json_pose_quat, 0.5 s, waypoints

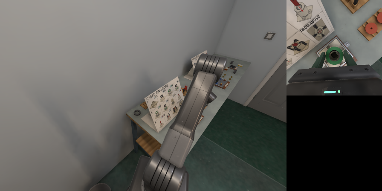R 680 -161 83, 35 19 -92, 47 -88 0, 61. Base. Camera -87 26 789, 72 25 -64, 32 -95 0
{"arm": {"position": [0.680, -0.161, 0.083], "rotation": [0.049, -0.950, -0.239, -0.197], "gripper": 0.061}, "base": [0.000, 0.000, 0.000]}

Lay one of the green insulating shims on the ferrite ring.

{"arm": {"position": [0.677, -0.161, 0.061], "gripper": 0.049}, "base": [0.000, 0.000, -0.001]}
